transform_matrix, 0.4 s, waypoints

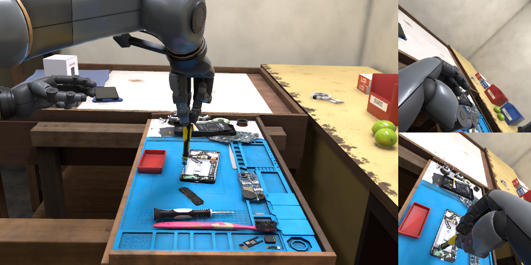R 701 -140 134, 2 4 -100, 64 76 4, 4, tips 17 35 123, 24 55 124, 6 56 124, -14 43 56. L 540 25 150, 89 -45 -6, -46 -89 -5, 42, tips 17 -17 124, 26 -76 124, 6 -75 124, -13 -41 66. Camera 451 -746 353, 39 85 -36, 91 -40 3
right matrix: -0.764 0.645 0.020 0.701 0.645 0.763 0.038 -0.140 0.009 0.042 -0.999 0.134; gripper: 0.004; thumb: 0.017 0.035 0.123; index: 0.024 0.055 0.124; middle: 0.006 0.056 0.124; ring: -0.014 0.043 0.056
left matrix: 0.032 -0.457 0.889 0.540 -0.076 -0.888 -0.454 0.025 0.997 -0.053 -0.063 0.150; gripper: 0.042; thumb: 0.017 -0.017 0.124; index: 0.026 -0.076 0.124; middle: 0.006 -0.075 0.124; ring: -0.013 -0.041 0.066

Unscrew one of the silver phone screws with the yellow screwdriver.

right matrix: -0.121 0.991 0.053 0.703 0.993 0.120 0.019 -0.140 0.012 0.055 -0.998 0.134; gripper: 0.000; thumb: 0.018 0.045 0.120; index: 0.024 0.051 0.124; middle: 0.006 0.050 0.122; ring: -0.013 0.043 0.056
left matrix: 0.030 -0.459 0.888 0.540 -0.076 -0.887 -0.456 0.026 0.997 -0.054 -0.061 0.150; gripper: 0.043; thumb: 0.017 -0.017 0.123; index: 0.027 -0.076 0.124; middle: 0.006 -0.076 0.124
